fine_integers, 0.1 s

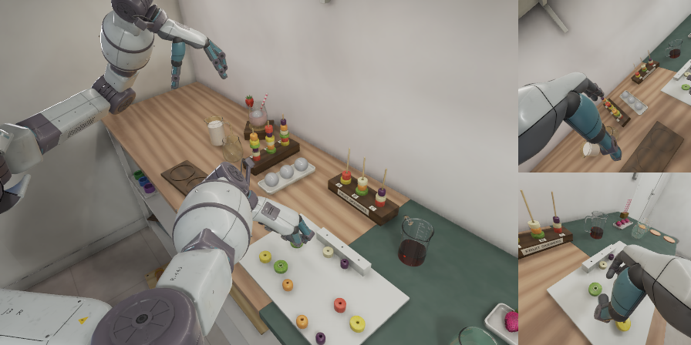R 792 -104 57, 22 19 -96, 63 -77 0, 25, tips 24 27 134, 25 89 135, 9 55 93. L 689 274 398, 0 0 -100, -100 0 0, 119, tips 21 14 152, 30 -130 154, 6 -130 154. Base. Camera 584 -700 756, 19 78 -60, 94 -32 -11
79193,-10423,5670,-28349,-10096,-4216,2479,2427,2680,13363,2515,8944,13502,867,5456,9298,68891,27369,39821,22216,-22209,1,11900,2150,1366,15190,2991,-12960,15360,582,-13011,15448,0,0,0

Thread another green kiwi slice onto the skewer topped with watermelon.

79768,-10229,5170,-28350,-10085,-4201,2447,2421,2710,13324,2474,8917,13474,865,5418,9266,68896,27371,39813,22217,-22211,-2,11900,2150,1366,15190,2991,-12960,15360,582,-13011,15448,11,3,-1
